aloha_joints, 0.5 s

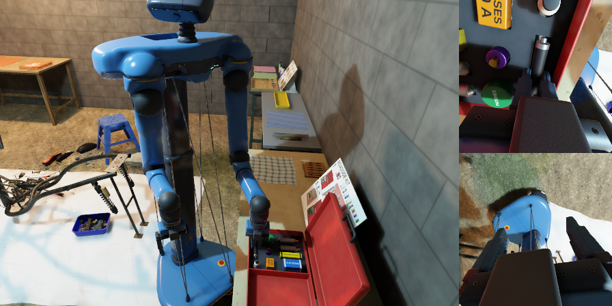R joints 18 -20 127 0 -106 2, 299 -285 95, 0 0 -100, -34 -94 0, 94. L joints -28 13 81 0 -94 -18, 469 9 30, 0 0 -100, -72 -69 0, 17. Torso joints 801. Base. Camera 1003 -642 980, -64 58 -51, 66 75 2
[-0.495, 0.224, 1.418, -0.002, -1.639, -0.315, 0.18, 0.314, -0.356, 2.221, 0.002, -1.857, 0.035, 1.00, 0.801, 0.000, 0.000, 0.000]

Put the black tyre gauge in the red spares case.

[-0.476, 0.221, 1.549, -0.001, -1.768, -0.385, 0.34, 0.132, -0.260, 2.148, -0.003, -1.881, -0.174, 0.51, 0.801, 0.000, 0.000, 0.000]
